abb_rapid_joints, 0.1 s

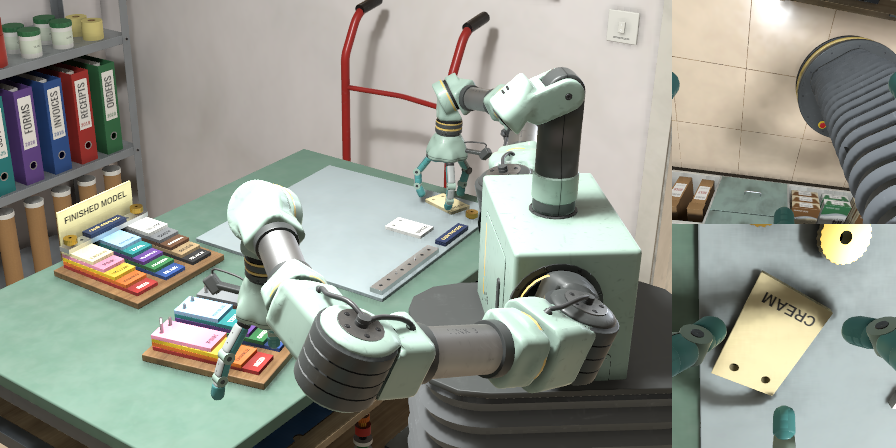R joints 77 111 -93 53 -103 97 56, 69 -815 878, 4 3 -100, 82 57 5, 87, tips 0 -51 147, 44 26 147, -44 26 147. L joints 109 37 -86 111 -113 122 -56, 428 150 1050, 0 0 -100, 0 -100 0, 142, tips 0 82 147, 71 -41 147, -71 -41 147. Torso joints 309. Base. Camera 369 1353 1840, -2 -90 -43, -100 3 -1
T_ROB_R: MoveAbsJ [76.9,110.8,-93.0,52.8,-103.2,96.9,56.3], vmax, fine, tool0;
T_ROB_R: g_MoveTo 86.5;
T_ROB_R: Set_thumb [0.0,-51.5,146.7];
T_ROB_R: Set_index [44.5,25.8,146.5];
T_ROB_R: Set_middle [-44.0,25.6,146.8];
T_ROB_L: MoveAbsJ [108.6,36.7,-85.6,111.0,-112.6,122.4,-55.8], vmax, fine, tool0;
T_ROB_L: g_MoveTo 142.1;
T_ROB_L: Set_thumb [0.0,82.0,146.6];
T_ROB_L: Set_index [71.1,-41.0,146.5];
T_ROB_L: Set_middle [-71.1,-41.0,146.5];
Set_torso [308.5];
Set_base [0.0,0.0,0.0];

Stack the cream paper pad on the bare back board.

T_ROB_R: MoveAbsJ [78.8,110.4,-96.3,52.7,-101.9,94.7,57.1], vmax, fine, tool0;
T_ROB_R: g_MoveTo 86.9;
T_ROB_R: Set_thumb [0.0,-51.0,146.8];
T_ROB_R: Set_index [44.7,26.0,146.5];
T_ROB_R: Set_middle [-44.3,25.8,146.8];
T_ROB_L: MoveAbsJ [108.6,36.7,-85.6,111.1,-112.6,122.4,-55.8], vmax, fine, tool0;
Set_base [0.1,0.1,0.0];
